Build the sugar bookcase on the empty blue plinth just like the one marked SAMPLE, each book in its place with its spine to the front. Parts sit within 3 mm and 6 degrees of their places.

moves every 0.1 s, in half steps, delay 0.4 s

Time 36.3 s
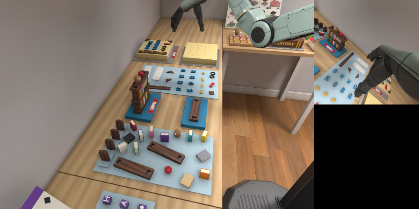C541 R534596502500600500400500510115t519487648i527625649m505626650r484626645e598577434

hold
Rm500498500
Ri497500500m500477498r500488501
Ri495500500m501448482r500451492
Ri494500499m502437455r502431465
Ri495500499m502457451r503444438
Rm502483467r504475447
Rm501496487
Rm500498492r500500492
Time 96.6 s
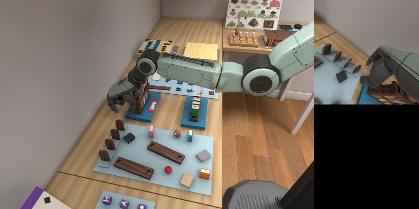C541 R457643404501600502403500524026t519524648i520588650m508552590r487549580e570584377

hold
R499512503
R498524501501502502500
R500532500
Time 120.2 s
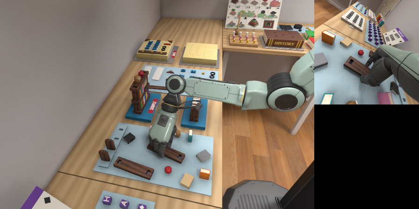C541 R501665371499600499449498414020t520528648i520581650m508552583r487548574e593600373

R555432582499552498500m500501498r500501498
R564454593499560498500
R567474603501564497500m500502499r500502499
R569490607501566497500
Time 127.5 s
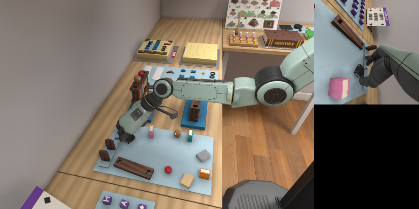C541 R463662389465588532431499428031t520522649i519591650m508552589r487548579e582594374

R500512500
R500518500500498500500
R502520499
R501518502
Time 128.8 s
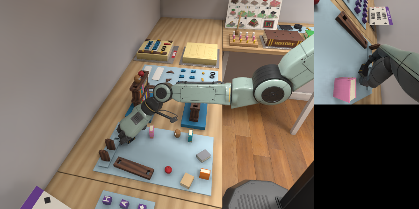C541 R463667390465588531431498427031t520522649i519591650m508552589r487548579e581593374

Rt500501500i500497499
Rt501505499i501494498m500500499r500500499
Rt501511498i501490497m500500496r500500496
Rt502514497i502488497
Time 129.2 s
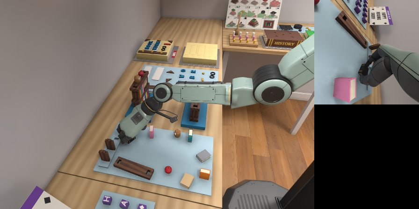C541 R463667390465588531431498427022t520526649i520583651m508552589r487548579e581593374

Rm500500496r500500496
R500496500i502487497m500500496r500500497
R500488500m500500496r500500497
R510470505500498500500m500500496r500501497
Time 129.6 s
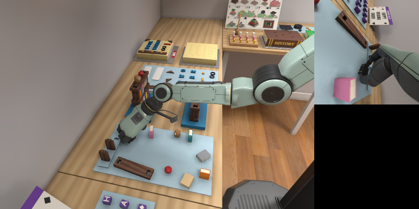C541 R463667390465588531431498427021t519526649i520581650m508552588r487548578e581593374

R527446515500496500500
R545430528500492500500m500500496r500501497
R564426538500488500500
R577428545500486500500t500513497m500501497r500501497
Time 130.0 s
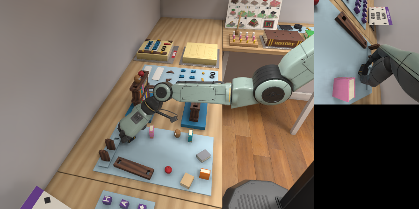C541 R463666390465588531431498427020t520527648i520581650m508553582r487548573e581593374

R592432555499482498500
R606436564499478498500
R614456570499478498500t501513498r500501499
R617480571499478498500
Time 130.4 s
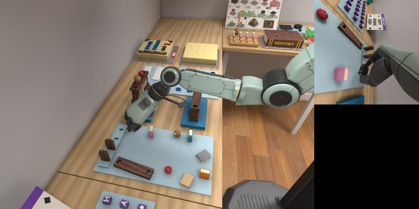C541 R472652395463588529436498423020t520527648i520581650m509553578r487550570e591598375

R617494571499476498500
R617500571499476496500
R616502569500478496500
R616502569501478497500
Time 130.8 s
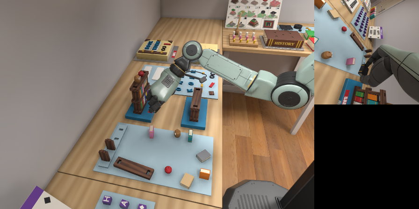C541 R495638408458588523448498415021t519527648i520581650m508554576r487551567e602602379

R606502564499480498500
R590502556499482496500
R562508538500488496500
R531514520501494497500
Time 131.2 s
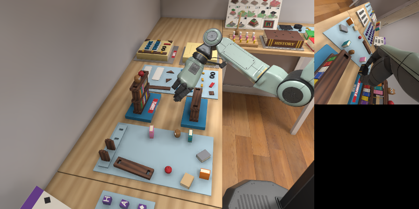C541 R520637423455588516464498407021t519527649i520581650m508554576r487551567e611604384

R511512506
hold
hold
R499502498
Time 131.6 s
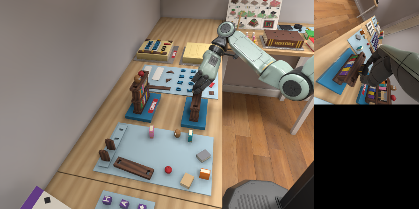C541 R540638434454588510476498403021t519527649i520581650m508554576r487551567e615603389

R499504498
R499506496502502499500
R499506496
R499508498500502500500
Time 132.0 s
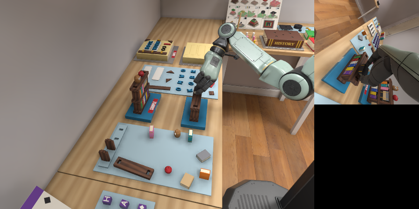C541 R541640435454588509477498403021t519527649i520581650m508554576r487551567e615603389

R500508500
R500506500
R500504500
hold
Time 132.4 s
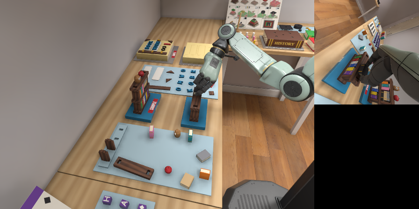C541 R541641435454588511476499403021t519527649i520581650m508554576r487551567e616603389

hold
hold
Rt501507499i501494499
R500498500t500499500i500499500
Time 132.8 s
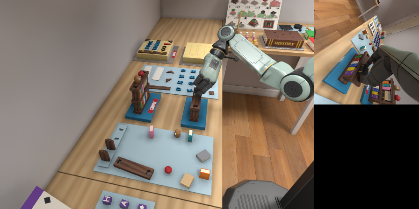C541 R541642435454588511475499403021t519527649i520581650m508554576r487551567e616604388

Ri500501500
R500498500
Rt500499500i500501500
Ri500501500
Rt500495500i499505500m500500501r500500501
R500498500t500495500i499507500m500499506r500498506
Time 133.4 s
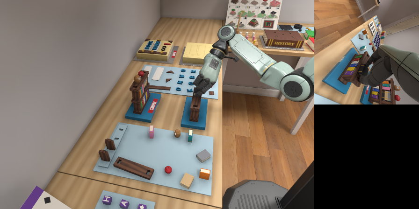C541 R541642435454588511475499403023t519525649i520582650m508554576r487551567e616604388

R500488500t500497500m500500507r500497508
R499478498t501500500m499500507r500497508
R498472488499506498500t500501500m499500507r500499506
R494472472499514496500t500501500m500499506r500500504
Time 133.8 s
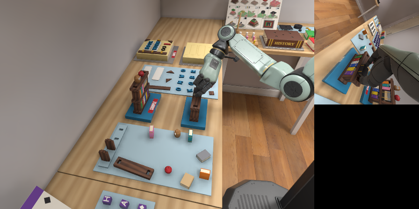C541 R541642435454588511475499403028t519522649i520586650m508553577r487551568e616604388

R485482437497534493500
R475494407496550489500
R473498395493556488500r500500501
R474498399490554491500
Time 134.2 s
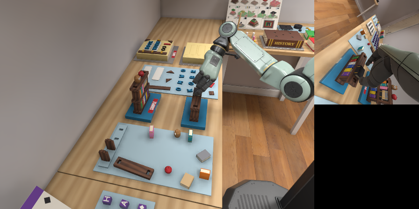C541 R540637433456589512472499404031t519521649i519590650m508553587r487548578e616604388

R474500405490552491500
R476500415491550493500
R478498419490546495500
R478500419488544496500
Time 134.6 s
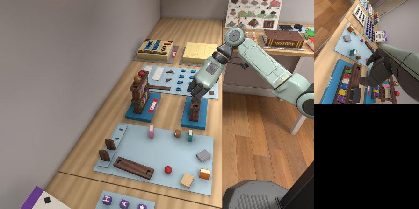C541 R536636414471593522439500421030t519521649i519591650m508552589r487548579e623608372

R478500421488544496500
R480502424490544497500
R480502426491542499500
R481504428489540500500
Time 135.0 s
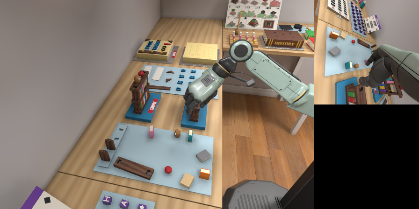C541 R531635395485596523414499448030t519521649i519591650m508552589r487548580e632609361

R483514427487540501500
R483526427487542501500
R484530429487542501500
R482532430488540502500
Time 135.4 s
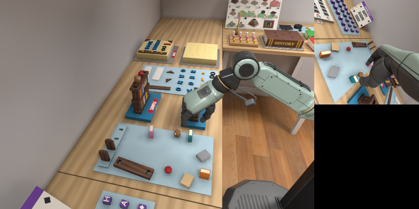C541 R527636378495598520402499479030t519521649i519591650m508552589r487548580e637609359

R484540429488540502500
R484546429489542504500
R484548429489542504500
R487556437491536504500
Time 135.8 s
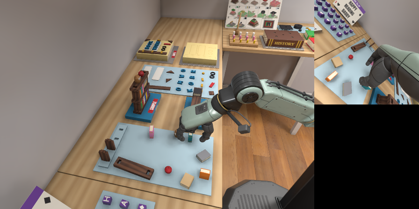C541 R524642362500599512401499511030t519521649i519591650m508552589r487548580e637609359

R488562447491530504500
R494552468494520502500
R498528488
R499510498498500501500
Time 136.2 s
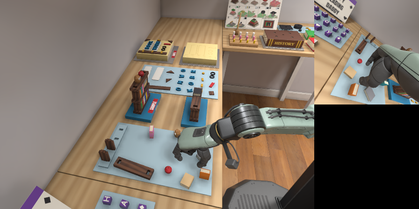C541 R520652346500600504409498541030t519521649i519591650m508552589r487548580e632609359

R501504502
hold
hold
R500504500t500501500i500498500
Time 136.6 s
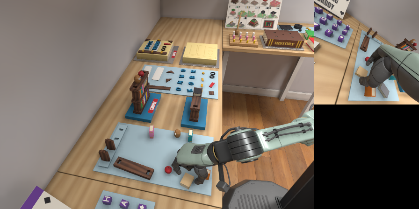C541 R519661340499600501414499552030t519521649i519591650m508552589r487548580e628609357

R500510500501500502500t500502500
R500516500t500506499i501494499m500500499r500500499
R500520500t500502500i500498500m500500501r500501500
R500518500t500503500i500496500m500501500r500500499
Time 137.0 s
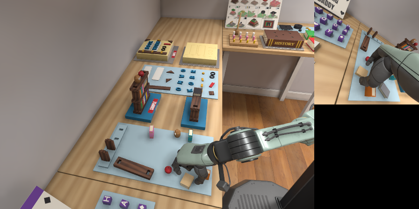C541 R519662340499600501414499551030t519522649i519590650m508552589r487548580e629609357

R500514500t500499500i500501500m500501501r500500501
Rt500499500i500501500
R500502500
hold
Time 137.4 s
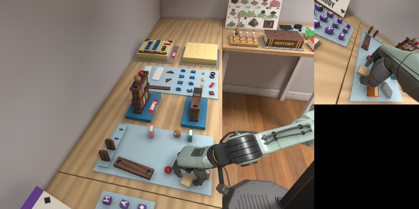C541 R519666340498600501414498551025t520525648i520587650m508552589r487549579e629609357

hold
Rt500501500i500498500
Rt500505500i500495500
hold
Rt500504500i500495500
Rt500503500i501495500
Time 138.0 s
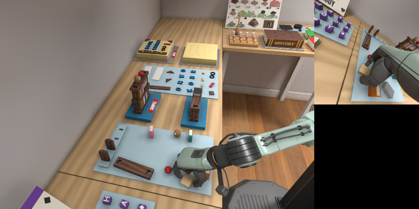C541 R519667340498600501414498552026t519525648i520587650m508553590r487548580e629609357

Rt500503500i501495500
Rt499500500i500499500
Rt500505499i500495499m500500499r500500498
Rt501510498i501490497m500499496r500500496
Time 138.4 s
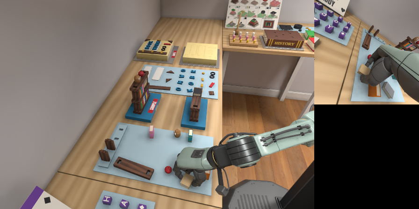C541 R519667340498600501414498552018t520530648i520582650m508553590r487548580e629609357

Rt502512497i502488496
R500498500t501512497m500500496r500500496
R500492500t501513497i501488497m500500496r500500497
R501480502m500500496r500500497
R502454512m500500496r500501497
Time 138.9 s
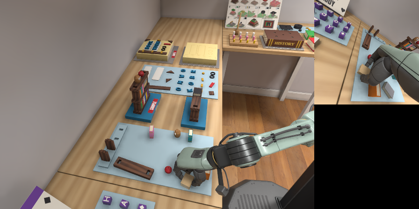C541 R519667340498600501414498552016t519531648i520579650m508552587r487548577e629609357

R505430530500498500500
R513412563500494500500i502488497m500500496r500501497
R522406597500492500500
R526412608500490500500m500501497r500501497
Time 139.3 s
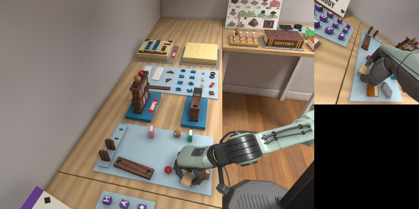C541 R519664341498600501414498551015t520531648i520579650m508552582r487549573e629609357

R525420604502490499500
R521426601502492499500
R521430599502492499500m500501499r500501499
R521432599501492497500
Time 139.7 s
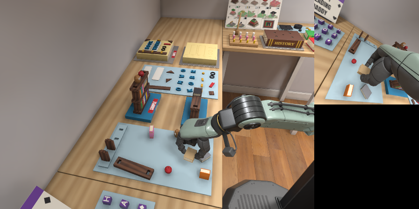C541 R522644357497600500412498547015t520531648i521579650m509553578r487550570e634610359

R521444599501492497500
R521464599502492499500
R521476599502492499500
R523488598500492500500
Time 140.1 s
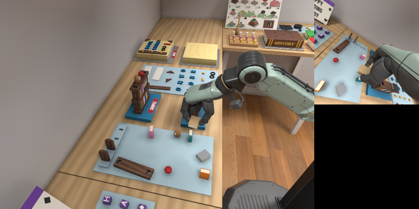C541 R528628379498600500409498541016t520531648i521579650m508554576r487551568e636610359

R522498603500490500500
R524514608502490499500
R525532617502490499500
R524550608502492499500
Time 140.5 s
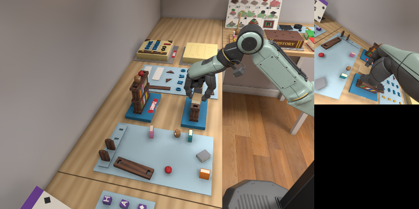C541 R532620401498600500406498534016t520531648i521579650m508554576r487551567e629609361

R519560585502494499500
R512554553502496499500
R507536523
R501518504
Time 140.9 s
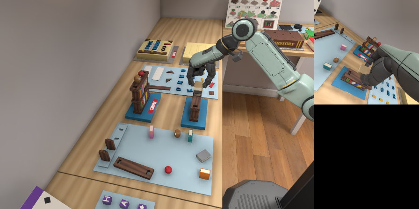C541 R538625425498600500404498527016t520531648i521579650m508554576r487551567e625609368

hold
R499502498
hold
hold
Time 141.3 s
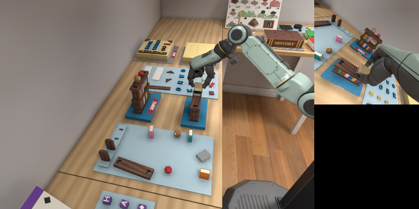C541 R540635436498600500403498524016t520531648i521579650m508554576r487551567e624608372

R500500500
R500502500500502500500
R498506501499502498500t502513497
R498510501499502498500
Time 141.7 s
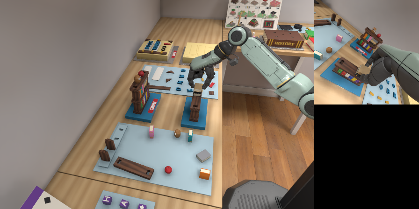C541 R540636436498600500403498524016t520531648i521579650m508554576r487551567e624608371

R500510500
R500508500
R500506500
R500504500
hold
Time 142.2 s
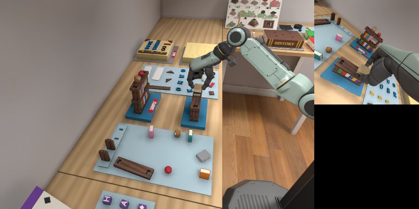C541 R540637436499600500403499526016t520531648i521579650m508554576r487551567e624608371

hold
Rt501510498i501491498
R500502500t500503499i500497499
Rt500499500i500501500
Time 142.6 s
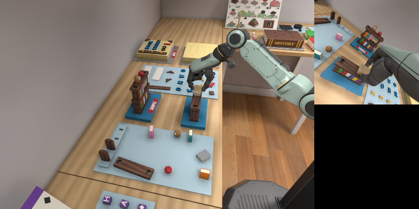C541 R540638436499600500403499526016t520531648i521579650m508554576r487551567e624608371

hold
Rt500499500
Ri500501500
Rt500497500i499503500
Rt500493500i499508500m500499504r500499503
Rt500490500i500511500m500498508r500497507
Ri500509500m500498509r500497508
Rm499500507r500499507
Rm499500505r500500505
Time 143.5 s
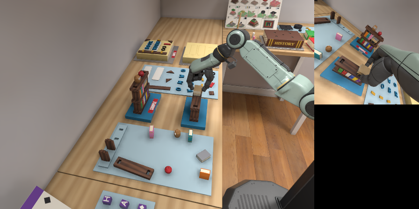C541 R540639436499600500403499526020t520529648i520582650m508554576r487551567e625608371

Rm500500504
Rr500500502
hold
hold
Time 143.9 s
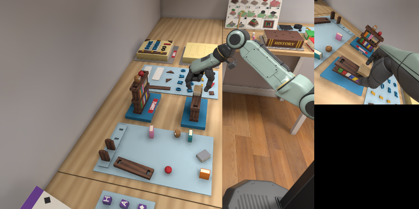C541 R540639436499600500403499526034t520519648i520593650m508552586r487548576e625608371

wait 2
R500498500
R500490500
R499482498
R500474494500498500500
R499472481497494499500
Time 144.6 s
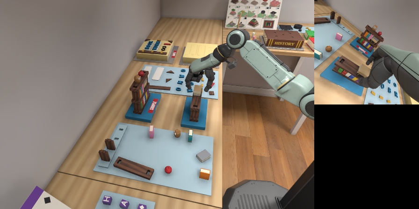C541 R540639436499600500403499526035t520518648i520593650m508552589r487548580e625608371

R499480451496484500500
R498494422494474502500
R497500396492464501500
R495502380492458501500
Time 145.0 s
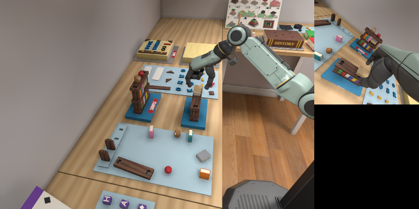C541 R540634435499600500403499525035t520518648i520593650m508552589r487548580e624608371

R495514374489458500500
R495530374489458500500
R493552374489456500500
R495570374489456498500
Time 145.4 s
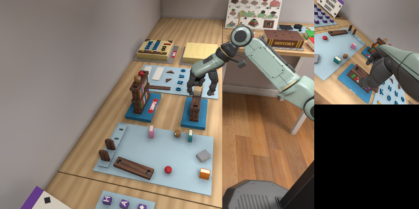C541 R539632416499600496400499503035t520518648i520593650m508552589r487548580e626609367

R495578380489460498500
R495578391490464497500
R496572422493474498500
R498564456494484500500
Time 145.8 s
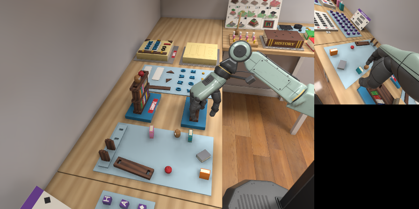C541 R538641388502599489404499471035t520518648i520593650m508552589r487548580e631609361

R499544481
R500522494
hold
hold
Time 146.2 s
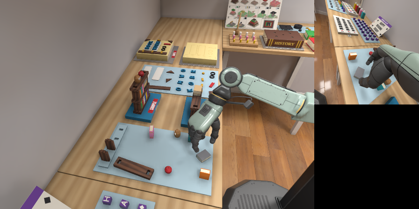C541 R537657367508599485414499449035t520518648i520593650m508552589r487548580e634610359

hold
R501506502
R501514502
R500518500
